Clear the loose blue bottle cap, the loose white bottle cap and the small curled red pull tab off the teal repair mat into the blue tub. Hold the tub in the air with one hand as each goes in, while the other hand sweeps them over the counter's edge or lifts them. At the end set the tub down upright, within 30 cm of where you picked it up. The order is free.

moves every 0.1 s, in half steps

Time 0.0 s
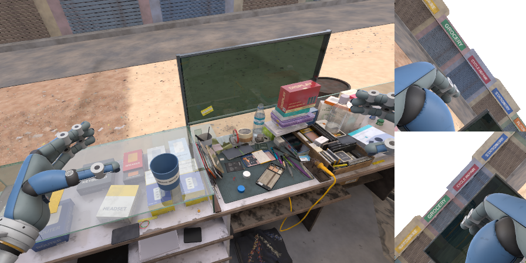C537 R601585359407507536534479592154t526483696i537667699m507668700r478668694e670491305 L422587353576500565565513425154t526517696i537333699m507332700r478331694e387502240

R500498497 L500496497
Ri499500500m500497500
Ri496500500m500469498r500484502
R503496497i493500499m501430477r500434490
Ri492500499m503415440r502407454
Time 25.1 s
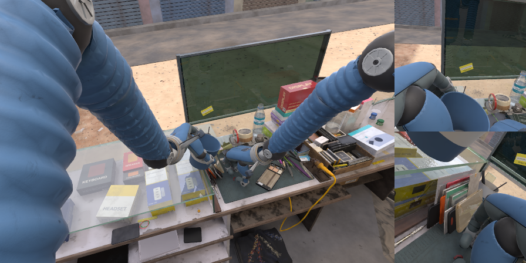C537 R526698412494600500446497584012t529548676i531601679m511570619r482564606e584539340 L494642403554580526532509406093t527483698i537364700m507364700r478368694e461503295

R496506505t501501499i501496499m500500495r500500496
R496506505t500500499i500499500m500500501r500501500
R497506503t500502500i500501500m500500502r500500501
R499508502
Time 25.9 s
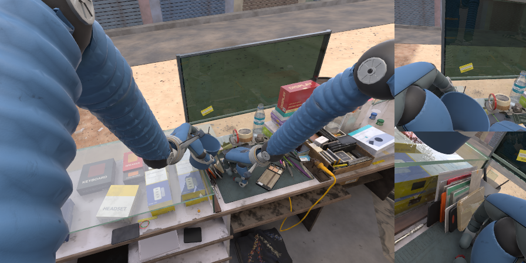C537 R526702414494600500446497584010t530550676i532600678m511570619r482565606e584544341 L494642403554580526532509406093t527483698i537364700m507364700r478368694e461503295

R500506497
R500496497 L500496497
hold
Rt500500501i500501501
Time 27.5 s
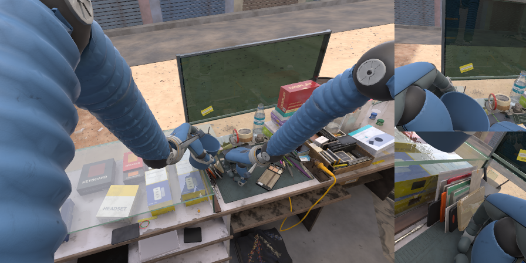C537 R525702414493600500446496584000t530558676i533589678m511570619r482565606e584544341 L493642403554580526532509406093t527483698i537364700m507364700r478368694e461503295

Rt500504500i501496501
R500500497t500504500i500496501
Rt500504500i500497500
Rt500504500
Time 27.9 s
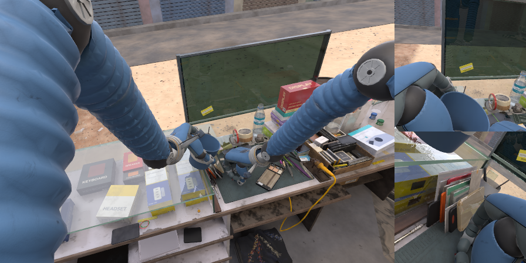C537 R525702414493600500446496584000t530562676i533585679m511570619r482565606e584544341 L493642403554580526532509406093t527483698i537364700m507364700r478368694e461503295

R500500494t500501499i500498499m500500499r500500499
Rt501503498i501496498m500500495r500500496
Rm500499495r500500495
R501498496m500499495r500500495
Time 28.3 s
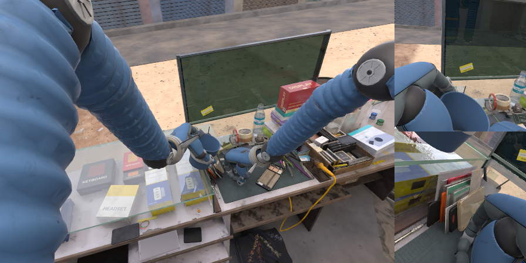C537 R525702414493600500446496584000t530563676i534585678m511570615r482565602e584544341 L493642403554580526532509406093t527483698i537364700m507364700r478368694e461503295

Rm500500495r500500495
Rm500500495r500501495
Rm500500495r500501496
Rm500500495r500501496
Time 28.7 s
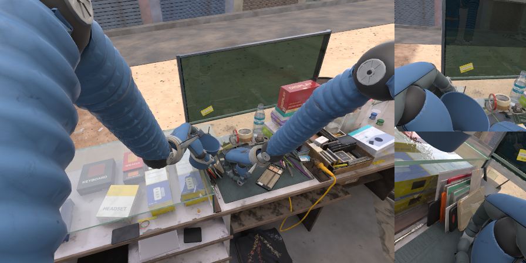C537 R526702414493600500446496584000t530563676i534585678m511570609r482566596e584544341 L493642403554580526532509406093t527483698i537364700m507364700r478368694e461503295

R500494497m500500496r500501497
R500484497m500501497r500502497
R500470497m500502498
R500452497
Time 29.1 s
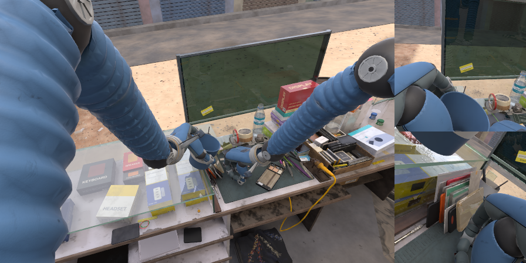C537 R526700414493600500446496584000t530563676i534585678m511571604r482568593e584542341 L494642403554580526532509406093t527483698i537364700m507364700r478368694e460503295

R501436496499502502500
R505420494495506509500
R508404494493510518500
R512390492491514526500
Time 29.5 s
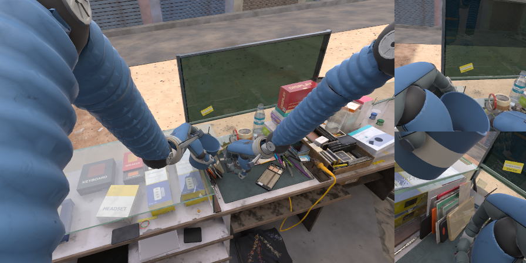C537 R527687413488599499450494586000t530563676i534585678m511572604r482568593e589532340 L493642403554580526532509406093t527483698i537364700m507364700r478368694e460503295

R513380488489518532500
R512376486485522537500
R509376484485522540500
R503378484484522541500
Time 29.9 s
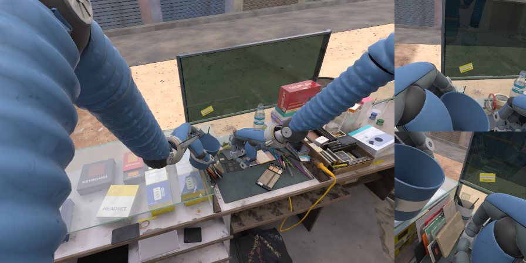C537 R528667411468595496463491592000t530563676i534585678m511572604r482568593e608521340 L494642403554580526532509406093t527483698i537364700m507364700r478368694e460503295

R497380482484522541500
R489380483484522541500
R480382480484522541500
R470384480484522541500
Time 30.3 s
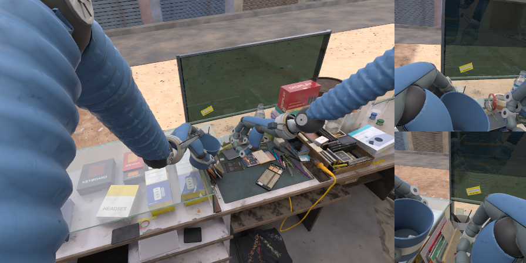C537 R525648409447585495478492597000t530563676i534585678m511572604r482568593e627515337 L494642403554580526532509406093t527483698i537364700m507364700r478368694e460503295

R453386478486522541500
R434396479486522538500
R416412479489518535500
R403438481489514525500
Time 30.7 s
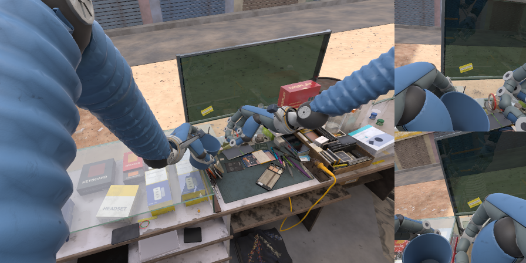C537 R514631405431572497491496600000t530563676i534585678m511572604r482568593e633511334 L494642403554580526532509406093t527483698i537364700m507364700r478368694e460503295

R401466484494508516500
R410492489
R428512492
R453520494
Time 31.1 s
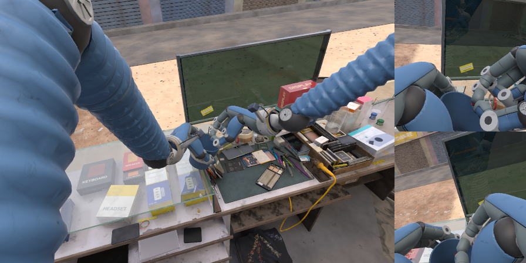C537 R500630404428569497494498600000t530563676i534585678m511572604r482568593e622511335 L493642403554580526532509406093t527483698i537364700m507364700r478368694e461503296

R473518495
R487510497
hold
hold
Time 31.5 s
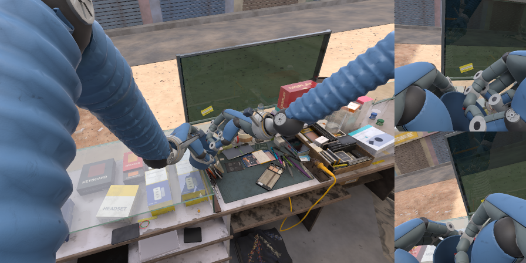C537 R497632404427569497494498600000t530563676i534585678m511572604r482568593e619514337 L494642403554580526532509406093t527483698i537364700m507364700r478368694e461503295

hold
R500496497t500502499i500498499m500499502r500499502
R500494497t500501500i500501500m500497506r500498507
R500492497t500497500i499504500m500499505r500498510
Rt500489500i499512500m500500504r500499509
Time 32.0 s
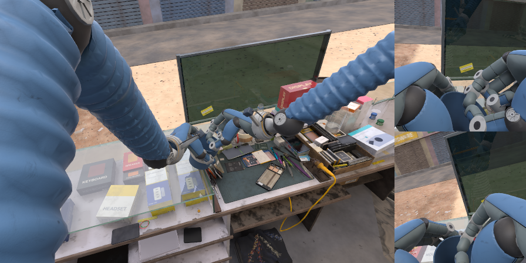C537 R497632404427568497494498600000t530562676i534587678m511569609r482566599e619514337 L493642403554580526532509406093t527483698i537364700m507364700r478368694e460503295

R500492497t500482501i498519500m500500503r500499506
R500490497t500479502i498517500m500500503r500499504
R505484497t500486501i498515500m499500509
R513476498t500492501
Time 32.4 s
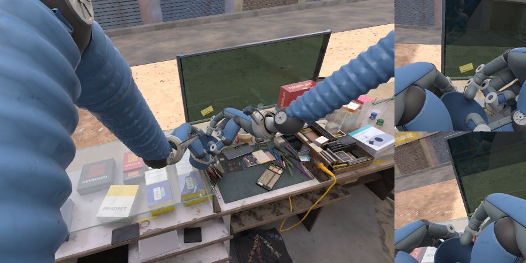C537 R498630404427568497494498600024t530540678i531609678m511570617r482564606e619513336 L494642403554580526532509406093t527483698i537364700m507364700r478368694e460503295

R530468499
R548464499t500499500 L498496496
R572468498t500500498 L486496491503494497500
R593478498 L472498484504490493500
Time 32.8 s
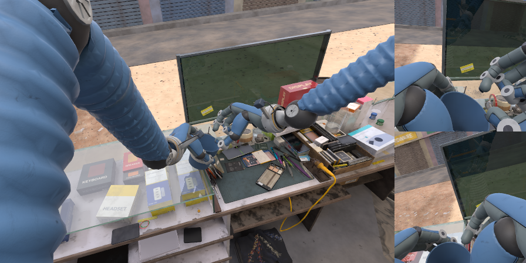C537 R504626404427569498494497600027t530538677i531612678m510570620r482564606e626509334 L493642403554580526532509406093t527483698i537364700m507364700r478368694e460503295

R602490500 L450498476504480485500
R602500500 L435500469507474480500
R589508500 L425502465508468475500
R575510498 L422504463509466474500
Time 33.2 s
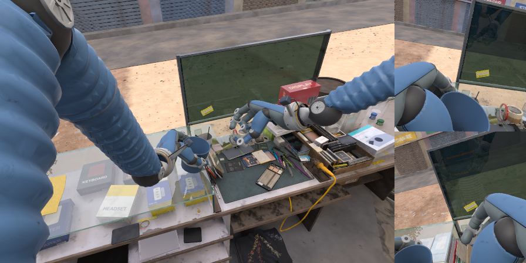C537 R523626405427568498494497600027t530538676i531612678m510570620r482564606e643510331 L482641399557572540548509413093t527483698i537364700m507364700r478368694e456503295

R557508498 L423504464508466472500e444530505
R539506497 L428504465508468472500e444532505
R524502497 L431506467506470474500
L433508467507472477500
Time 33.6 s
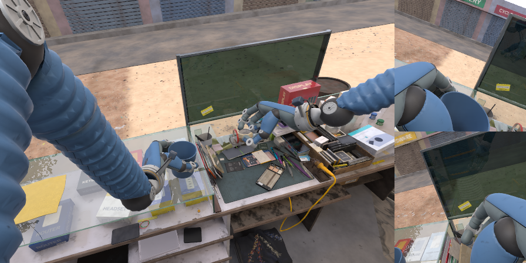C537 R530627405427568497494497600027t530538676i531612678m510570620r482564606e652514330 L470642394558561554565505424093t527483698i537364700m507364700r478368694e447506295

L435510469505474478500
L436512470506478481500
L440518472503486487500
L444522476
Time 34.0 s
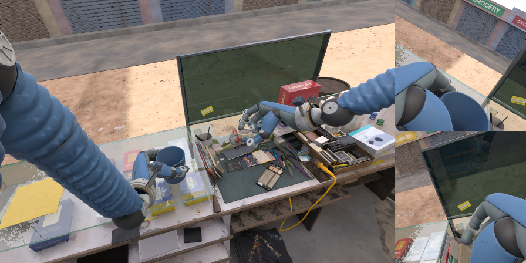C537 R530627405427568497494498600027t530538676i531612678m510570620r482564606e653514330 L460644390556553563574501433093t527483698i537364700m507364700r478368694e438511294

L452524483
L465528486
L477526491e488536511
L488522492
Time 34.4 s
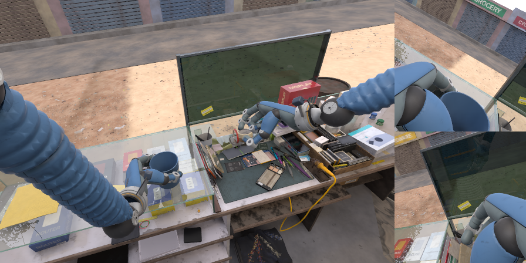C537 R530627405427568497494498600027t530538676i531612678m510570620r482564606e652514330 L454648388557553563574500433093t527483698i537364700m507364700r478368694e432515294

L495514493
L498506496500498500500
L500498497
hold
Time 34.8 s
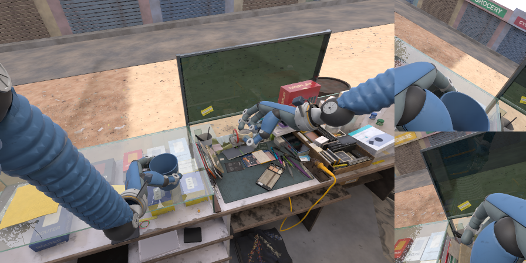C537 R530627405427568497494498600027t530538676i531612678m510570620r482564606e652514330 L454651388557553563574500433093t527483698i537364700m507364700r478368694e432517294

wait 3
L498498496
hold
hold
Lt500494500i500503500m500502500r501501500
L498496496t499500500i499500500m500501500r500501500
L497496495t500501500i500498500m500498500r500498500
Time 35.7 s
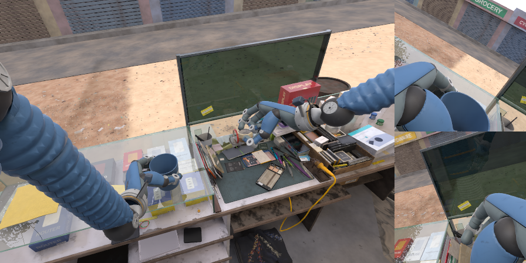C537 R530627405427568497494498600027t530538676i531612678m510570620r482564606e652514330 L454651387556553563574500433095t527484698i537364700m507364700r479368694e432517294

L497494495t500502500i500497500m500497500r500497500
L497494495t500503500i500496500m500496500r500495500
L497492495t500510500i500492500m500492500r500489500
L492490491t500517500i500485500m500485500r500482500
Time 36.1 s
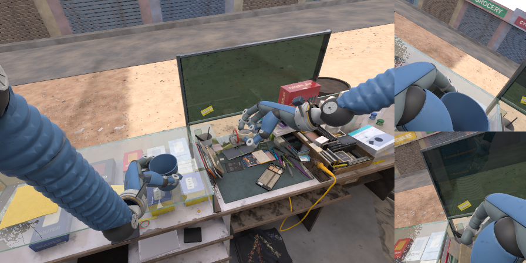C537 R530627405427568497494498600027t530538676i531612678m510570620r482564606e652514330 L453650387556553563575500433104t526489698i536359700m507359700r478362694e431517294

L487486484t500520500i500482500m500483500r500479500
L479478475i500489500
L470472467
L462464458t500501500
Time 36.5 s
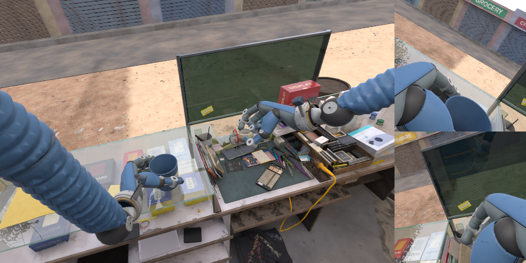C537 R530627405427568497494498600027t530538676i531612678m510570620r482564606e652514330 L450648384556553564575501434141t526508698i537342700m507342700r478341694e429514292

L456456450
L447448442e461460456
L442444435
L444446437
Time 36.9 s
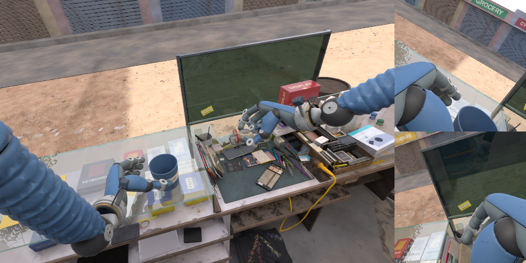C537 R530627405427568497494498600027t530538676i531612678m510570620r482564606e653514330 L442640375556553564575501434141t526508698i537342700m507342700r478341694e423506284

L450450442
L458460454
L470470467
L484482479
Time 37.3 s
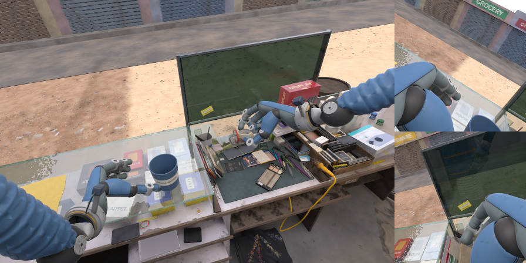C537 R530627405427568497494498600027t530538676i531612678m510570620r482564606e652514330 L435633366556553564575500434141t526508698i537342700m507342700r478341694e417499275

L493490489
hold
hold
hold
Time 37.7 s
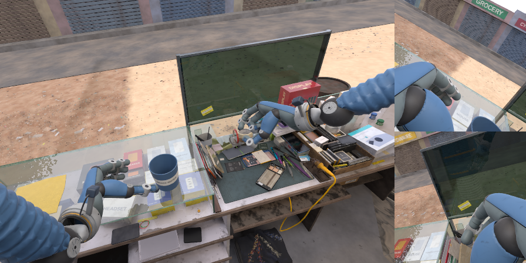C537 R529627405427568497494498600027t530538676i531612678m510570620r482564606e652514330 L434632365556553563575500433141t526508698i537342700m507342700r478341694e416499274

hold
hold
hold
hold
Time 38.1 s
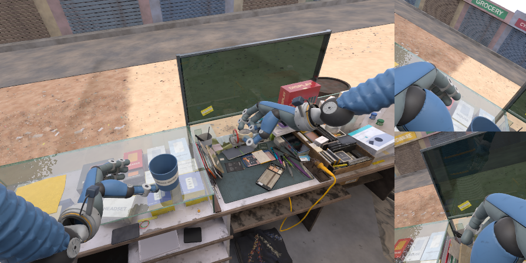C537 R529627405427569497494498600027t530538676i531612678m510570620r482564606e652514330 L434632365556553563575500433141t526508698i537342700m507342700r478341694e416499274

L501496498
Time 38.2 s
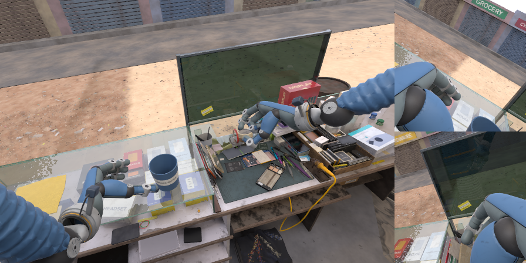C537 R529627405427569497494498600027t530538676i531612678m510570620r482564606e652514330 L434632365556553563575500433141t526508698i537342700m507342700r478341694e416499274

hold
hold
hold
hold
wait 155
done
